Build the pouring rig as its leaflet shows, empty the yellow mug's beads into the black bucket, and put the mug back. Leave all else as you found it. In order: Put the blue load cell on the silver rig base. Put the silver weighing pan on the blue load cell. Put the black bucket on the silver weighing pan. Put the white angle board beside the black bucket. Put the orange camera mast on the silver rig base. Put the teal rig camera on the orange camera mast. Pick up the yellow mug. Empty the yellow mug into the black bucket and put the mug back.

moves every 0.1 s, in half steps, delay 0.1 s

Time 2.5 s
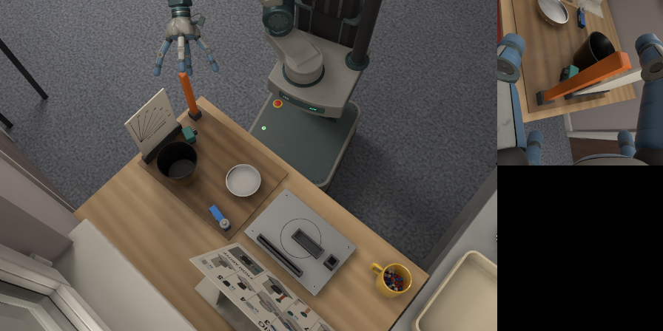C566 R437798465505554416400498492160t500407658i594500657m500593658r407500658e488747536

hold
R500496500
R500486500e500486500
R500472500e500470500
R501458498e500458500
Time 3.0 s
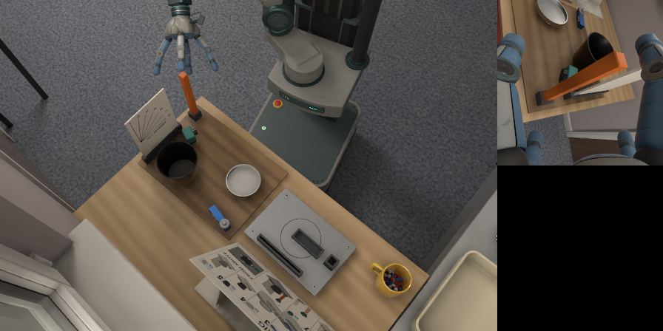C566 R436796465505554416400498492160t500407658i594500657m500593658r407500658e489746536

R500448500e501456498
R500446500e501456498
R500454500e500458500
R500458500e500458500
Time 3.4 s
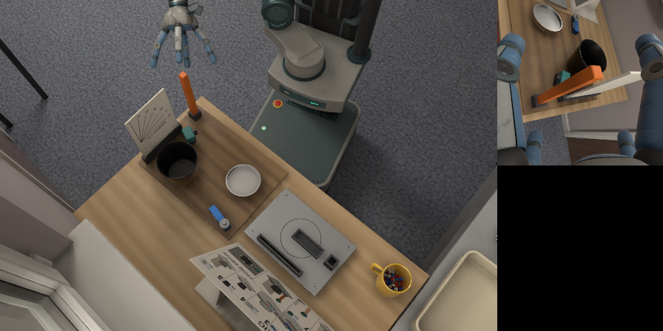C566 R437785465505554416400498492160t500407658i594500657m500593658r407500658e489737535

R500458500e500458500
R500458500e500458500
R500460500e500458500
R500458500e500458500
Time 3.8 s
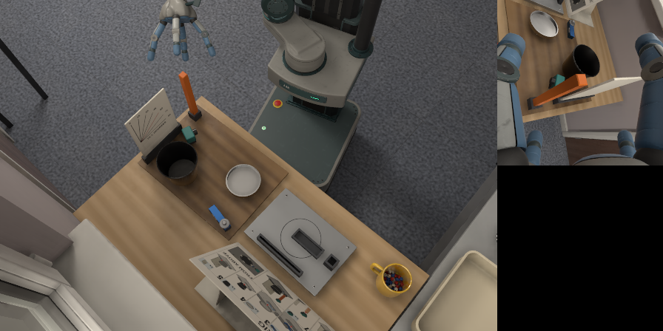C566 R437777465505554416400498492160t500407658i594500657m500593658r407500658e489728535

R500458500e500458500
R500460500e499458502
R500462500e499458502
R500468500e499458502
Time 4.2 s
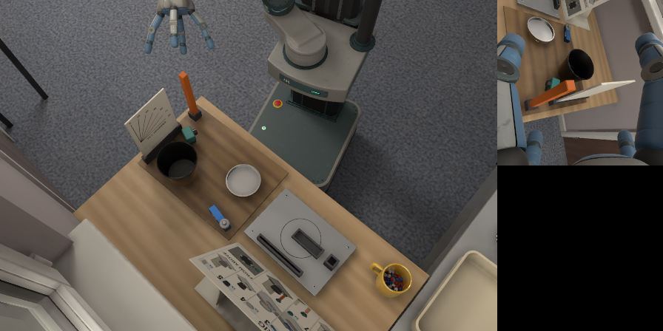C566 R437768465505554416400498492160t500407658i594500657m500593658r407500658e489720536

R500482500e500472500
hold
hold
R501498498
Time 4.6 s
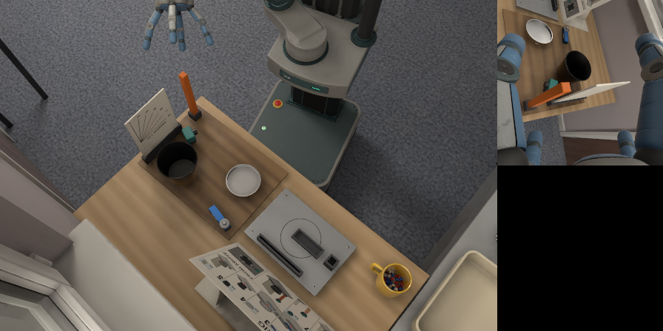C566 R436765465505554416400498493160t500407658i594500657m500593658r407500658e488714536

hold
hold
R487484511501504507500
R475466525501510514500
R465448540502514522500
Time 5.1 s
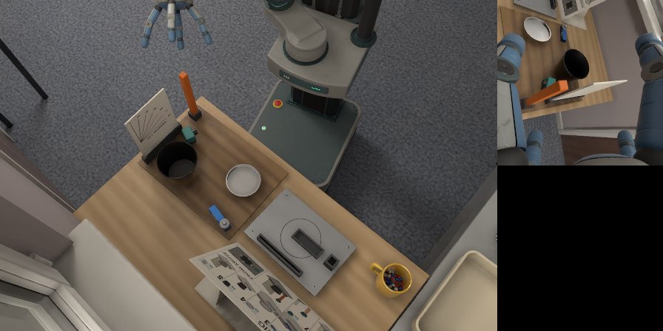C566 R435763466502554416400495494160t500407658i594500657m500593658r407500658e489714536

R462440546502516526500
R467446541503514524500
R477460531502512517500
R487478516502506510500
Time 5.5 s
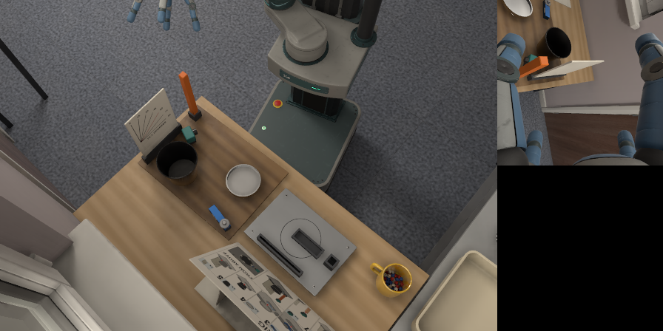C566 R427752475485555418402478504160t500407658i594500657m500593658r407500658e496712538

hold
R500500500
hold
hold
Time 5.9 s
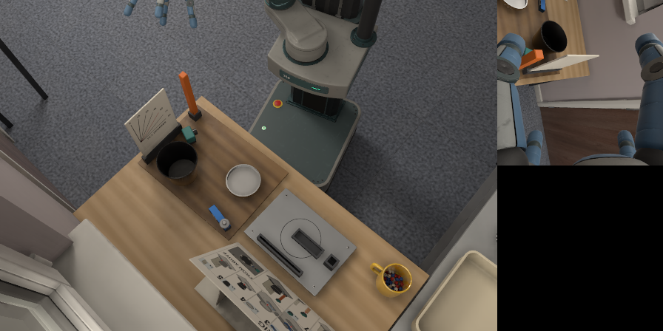C566 R426750476482555418403476505160t500407658i594500657m500593658r407500658e498711538

R498500499
R496502495501498503500
R491504491503496506500
R484506483508492511500
R477508474514490516500
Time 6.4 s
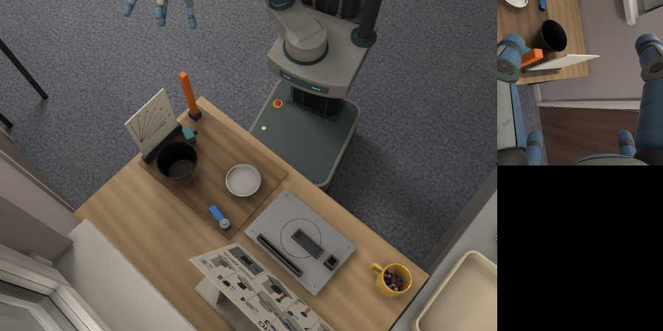C566 R426751476482555419404473504160t500407658i594500657m500593658r407500658e497712538

R470512466517486520500
R468512458519482524500e472498467
R463514451524478528500e468498458
R461514441526474532500e469498452
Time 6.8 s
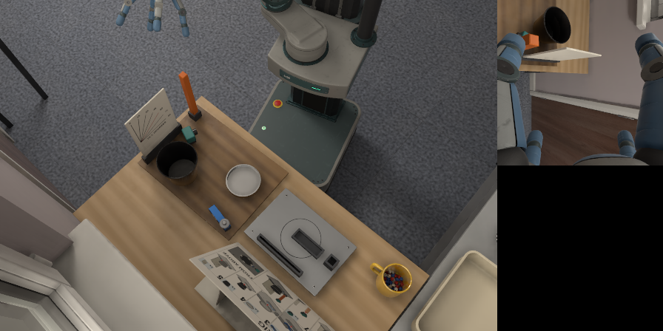C566 R420753469482561423408461490160t500407658i594500657m500593658r407500658e492712533

R461512432527470535500e467498446
R463508424528468537500e468498440
R465508416530464538500e472500433
R472504408531462539500e476500426
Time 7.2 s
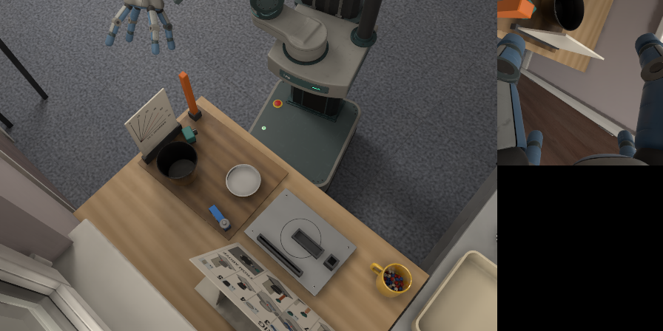C566 R412756456481571432425445463160t500407658i594500657m500593658r407500658e484711522

R478500400533460540500e482498418
R488498394533456540500e489498413
R500494389533454540500e496498410
R513490385532452537500e504498407
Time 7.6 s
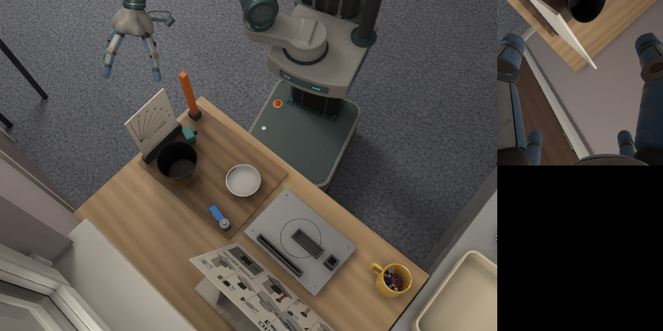C566 R407757436479580443458440432160t500407658i594500657m500593658r407500658e478712506

R527486385530452536500e512498405
R540484385530452534500e521498405
R553482388529450531500e528498408
R565480394528450528500e533498411
